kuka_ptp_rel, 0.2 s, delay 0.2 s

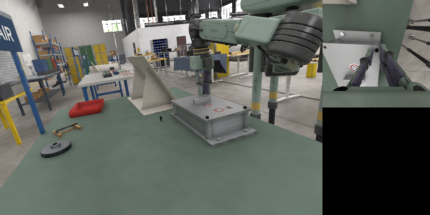R joints -26 102 65 133 64 100 -2, 452 -216 953, 0 0 -100, -94 33 0, 18. Torso joints 614. Base. Camera 1068 248 1139, -60 -74 -30, -75 65 -12

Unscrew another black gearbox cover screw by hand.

PTP_REL {A1 -0.04, A2 0.69, A3 0.47, A4 -0.12, A5 -0.06, A6 -0.76, A7 26.41}
